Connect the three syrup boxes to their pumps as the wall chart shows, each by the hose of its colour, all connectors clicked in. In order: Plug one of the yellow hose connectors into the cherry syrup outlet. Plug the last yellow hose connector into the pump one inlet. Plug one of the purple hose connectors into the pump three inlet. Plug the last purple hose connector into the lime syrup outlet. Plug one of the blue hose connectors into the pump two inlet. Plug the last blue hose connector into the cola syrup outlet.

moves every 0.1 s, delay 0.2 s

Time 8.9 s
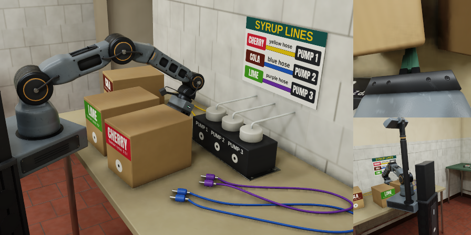C524 R495664607456583466439500580000e450581589

hold
R488503490
R486503489
hold
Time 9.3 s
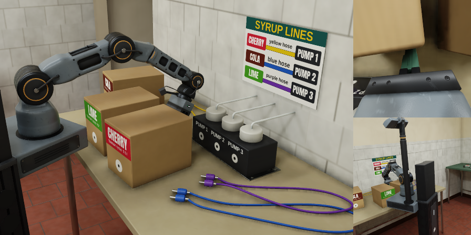C524 R495663607456583467439500580000e450581589

R487503489
hold
hold
hold
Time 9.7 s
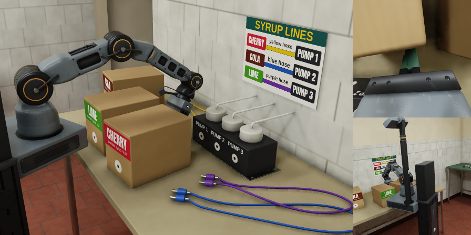C524 R494663606456583466439500580000e450580589

R485503489
R481503488
R478503487
R476503485
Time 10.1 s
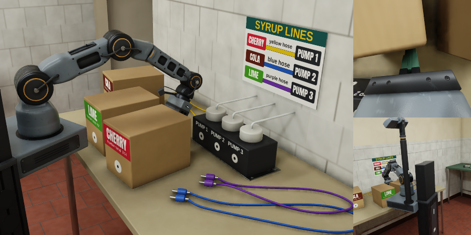C524 R493663606457584467439500579000e449578589

R477503485498501502500
R481502487
R482502489
R481502488
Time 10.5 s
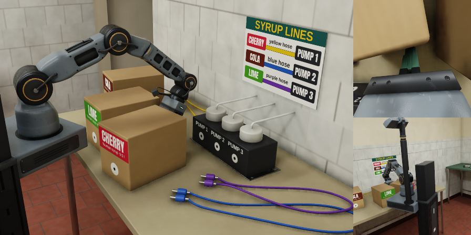C524 R488664604456584467440500580000e447573588

R482502488
hold
hold
hold
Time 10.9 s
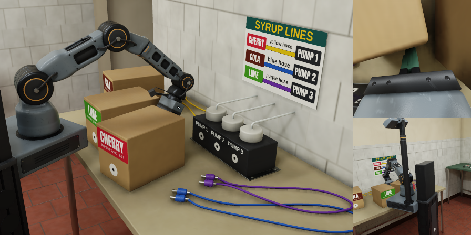C524 R486664603457584467439500580000e446571588

hold
R485502488
R481502486
hold
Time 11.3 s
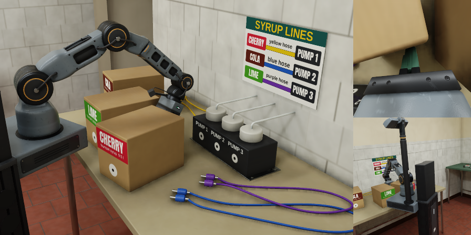C524 R485664603457584467440500580000e446571588

hold
R487502487
hold
hold
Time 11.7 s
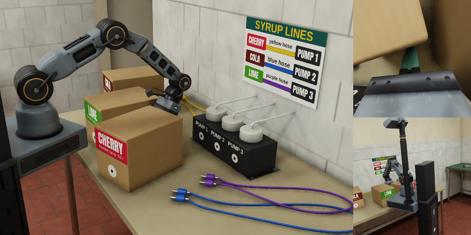C524 R483664602457584467440500580000e445569588

hold
R495502494
R500501499
R504500504
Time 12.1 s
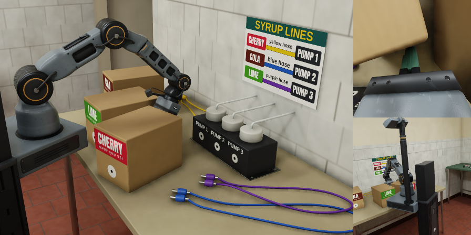C524 R483664602456583466440500580000e446569588

R507499507
R505499507
hold
hold
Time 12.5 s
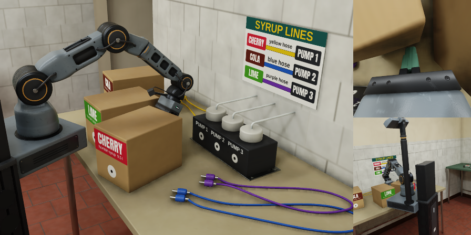C524 R484663604455582466440500580000e447572589

hold
hold
R501500500
hold
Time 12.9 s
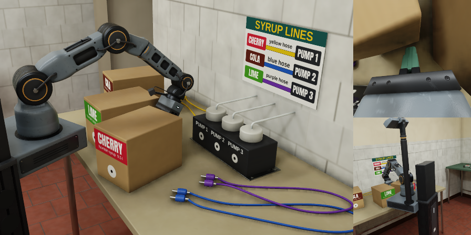C524 R484663605454582466440500580000e447573589

R501500500
hold
hold
R503496499500496500536
R507492498501492499500
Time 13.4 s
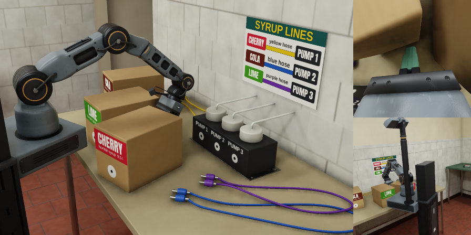C524 R485663605454582466440500580000e447573589

R511488498501488498500
R515485497501485498500
R519481496500481498500
R521477494500478497500
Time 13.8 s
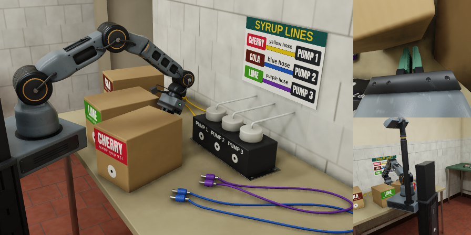C524 R488660604461583461430501571016e446571589

R522475492499477497500
R522474490498476498500
R522474487497475498500
R521474483496475499500
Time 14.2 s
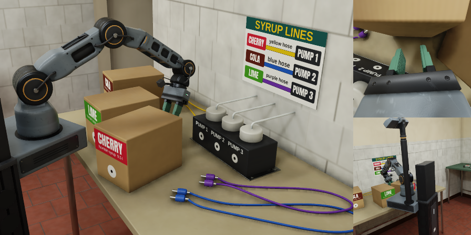C524 R496651601476584452413503549036e444568589

R520474477495475500500
R519475471494475500500
R517477463493475501500
R514479456493475501500
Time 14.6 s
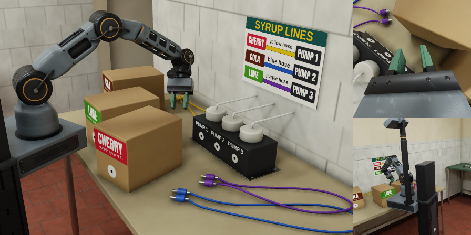C524 R506639592499581441401505509036e440558585

R512482448493475501500
R510484443493476500500
R508487439494477499500
R506489437495478499500
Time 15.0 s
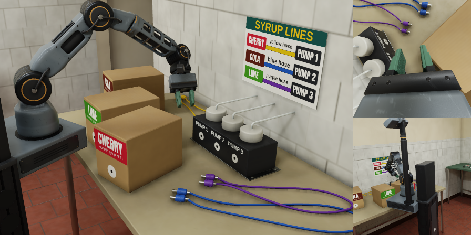C524 R512630572521575437404502471036e433547574

R504490436496479498500
R502491438497481498500
R500492443497483498500
R499493448498485498500
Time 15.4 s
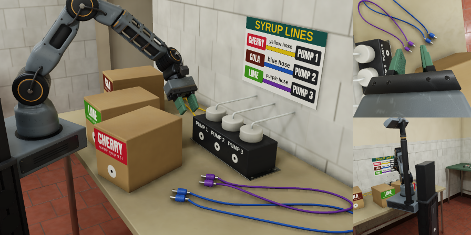C524 R514625545542570442419501442036e425539561

R498494455499488498500
R498494463499490499500
R498495473499492499500
R498497480499495499500
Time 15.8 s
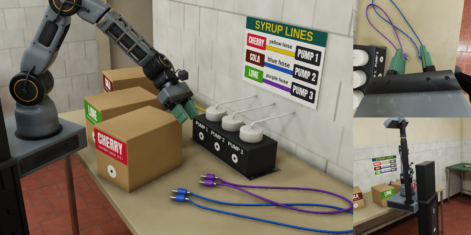C524 R512623524555568451433501426036e419535552

R499498489
hold
R500500500500500500500
hold
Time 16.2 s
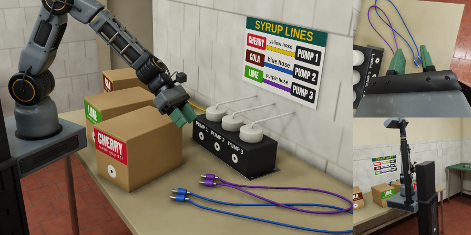C524 R512622517558567454438500422036e418535550

R500500501 B500500500
B497500506
B492500517
B485500534
B479499549
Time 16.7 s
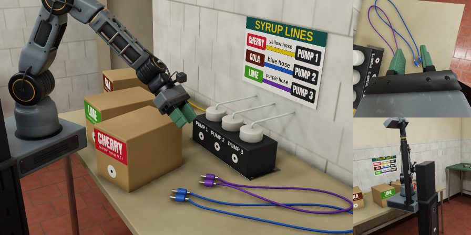C524 R511622517558567454438500421036e417535550

R499500501 B474498563
B470497573
R500500501 B466497580
B463496584
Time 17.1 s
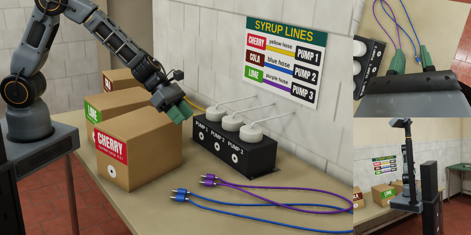C524 R508622527564567462449500414036e410534547

B462496586
R500500500500499500500 B462496586
B463496581
B465496576
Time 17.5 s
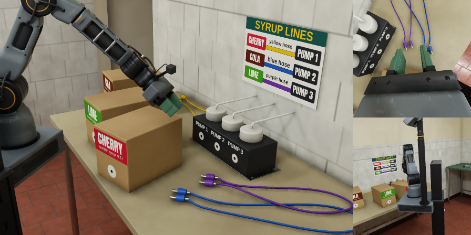C524 R501622545571567478469500405036e400535541

B468496568
B472497558
B477497545
R501500500 B483498532
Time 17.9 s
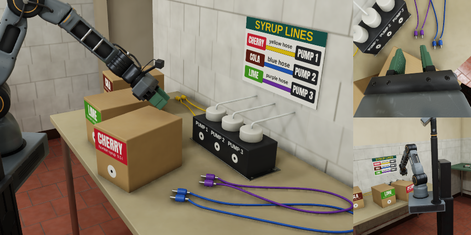C524 R490622559574567494491500400036e393534535

R501500500 B490498519
R501500500500501500500
R500500500 B505498499
R500500500 B514498496
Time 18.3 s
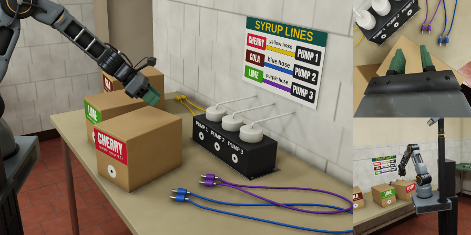C524 R485622564574567500500500400036e391534532

B524498497
B533498498
B541498499
B548499498
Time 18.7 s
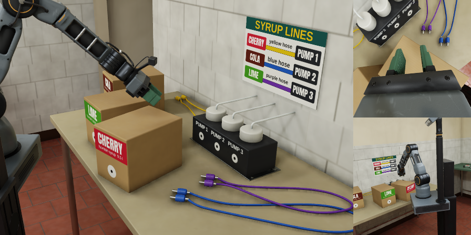C524 R487622568574567498497500400036e391535540

B555499496
B561499494
B566499493
B569499493
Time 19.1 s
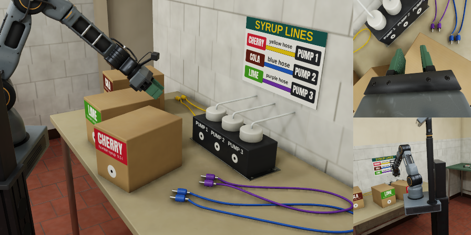C524 R488622586574567496494500400036e392535562

B570499492
B570500492
B569500493
B567500491
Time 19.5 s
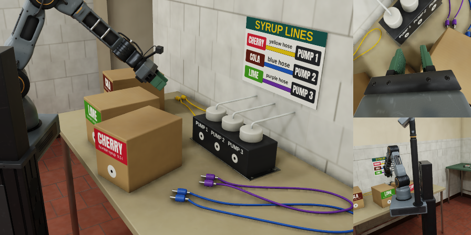C524 R490622608574567493491500400036e394535584

B564500491
B559500492
B553500492
B546500493
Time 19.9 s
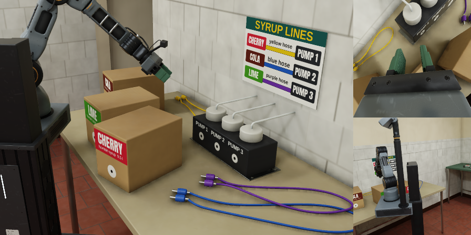C524 R494622633574567491488500401036e396535612

B538501495
B530501496
B521501496
B511501496
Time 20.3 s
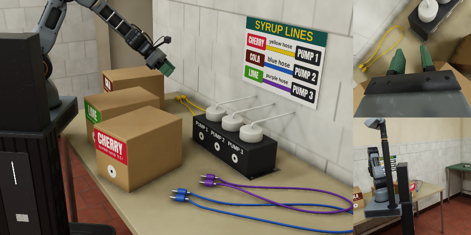C524 R496622652574567489486500401036e399535634

hold
hold
hold
hold
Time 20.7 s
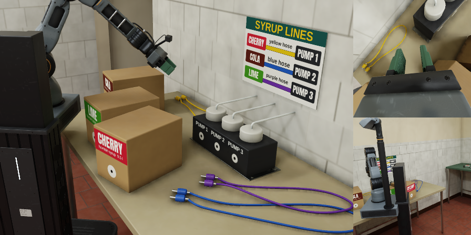C524 R497622655573567489485500401036e399535637

R508506503 B500500500
R516512505500501501500
R526520509
R532524511500501500500
